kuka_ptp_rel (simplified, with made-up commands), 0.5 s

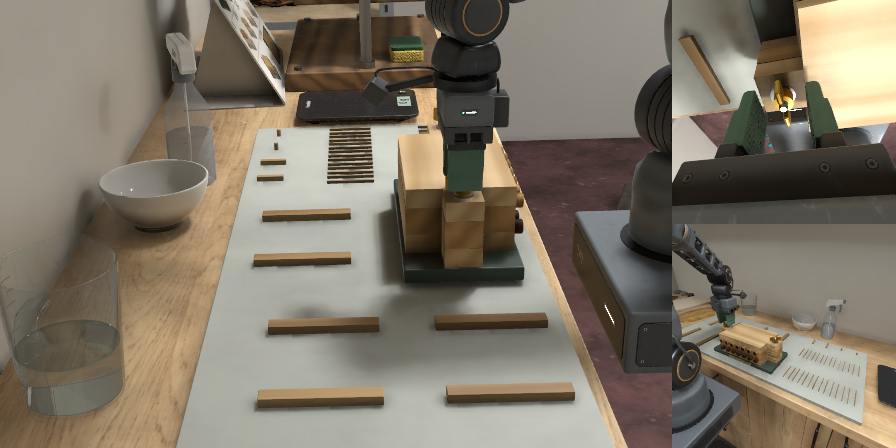R joints -21 -4 126 -1 58 21, 359 113 145, 1 -1 -100, 1 -100 1, 39. Torso joints 512. Base. Camera 480 1206 557, 2 -92 -40, -100 -1 -3

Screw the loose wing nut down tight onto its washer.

PTP_REL {A1 -0.11, A2 -0.10, A3 0.06, A4 0.01, A5 0.04, A6 0.10}
GRIP(14.5)
